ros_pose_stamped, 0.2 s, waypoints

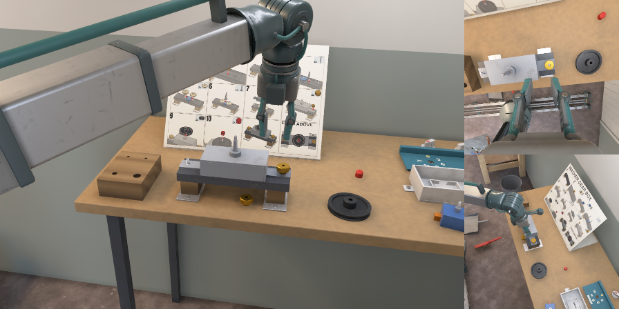R 679 -472 177, 25 0 -97, -8 -100 -2, 34. Camera -53 -495 507, 87 13 -47, 16 -99 2
pose: {position: {x: 0.6790, y: -0.4721, z: 0.1769}, orientation: {x: -0.991, y: 0.044, z: -0.124, w: 0.007}}
gripper: {position: 0.0344}

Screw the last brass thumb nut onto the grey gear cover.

pose: {position: {x: 0.6546, y: -0.4534, z: 0.1820}, orientation: {x: -0.973, y: 0.025, z: -0.231, w: 0.008}}
gripper: {position: 0.0408}
